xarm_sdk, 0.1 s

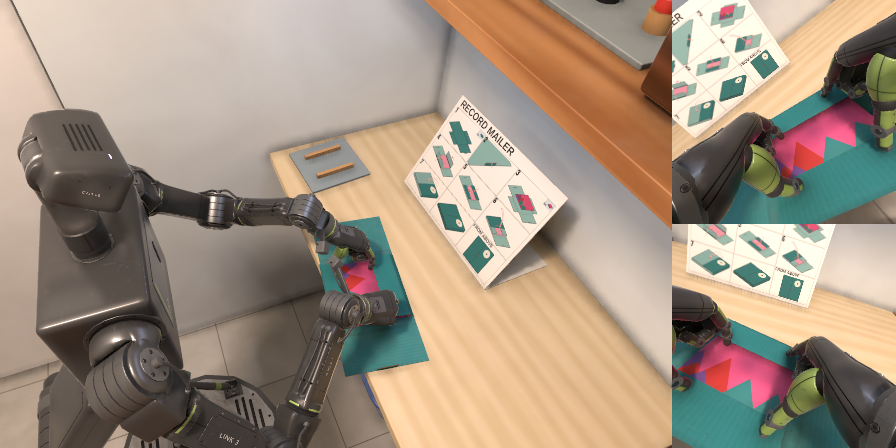R 524 -51 23, 5 37 -93, 100 -9 2, 75, tips 15 -17 121, 16 104 125, 6 43 74, -10 40 66, -22 39 60. L 521 71 25, 0 -15 -99, -99 14 -2, 46, tips 16 -5 124, 15 -88 126, 6 -44 74, -10 -40 66, -22 -39 59. Base. Camera 226 -638 1062, 22 63 -75, 94 -34 -1
right.set_servo_cartesian([523.7, -50.7, 23.2, 178.7, -22.1, 85.4])
right.set_gripper_position(664)
right.move_thumb(14.6, -16.6, 121.2)
right.move_index(16.0, 103.6, 124.5)
right.move_middle(6.3, 43.3, 74.3)
right.move_ring(-9.7, 40.1, 66.2)
right.move_little(-21.6, 39.1, 59.6)
left.set_servo_cartesian([520.6, 70.7, 25.0, -179.1, -8.6, -98.0])
left.set_gripper_position(406)
left.move_thumb(15.8, -5.1, 124.5)
left.move_index(15.0, -88.2, 125.9)
left.move_middle(6.0, -43.8, 74.5)
left.move_ring(-9.8, -40.1, 65.9)
left.move_little(-21.5, -39.2, 59.4)
base.move(0.0, 0.0, 0.0)

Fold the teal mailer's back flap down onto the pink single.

right.set_servo_cartesian([526.4, -51.3, 22.1, 178.9, -22.1, 85.3])
right.set_gripper_position(665)
right.move_thumb(15.5, -16.3, 121.2)
right.move_index(15.6, 105.5, 123.9)
right.move_middle(6.3, 43.3, 74.4)
right.move_ring(-9.8, 40.1, 66.3)
right.move_little(-21.4, 39.2, 59.6)
left.set_servo_cartesian([522.7, 70.1, 20.9, -178.9, -8.6, -98.0])
left.set_gripper_position(527)
left.move_thumb(16.7, 4.6, 124.3)
left.move_index(15.0, -95.7, 125.4)
left.move_middle(6.0, -43.9, 74.6)
left.move_ring(-9.8, -40.0, 66.6)
left.move_little(-21.2, -39.3, 59.3)
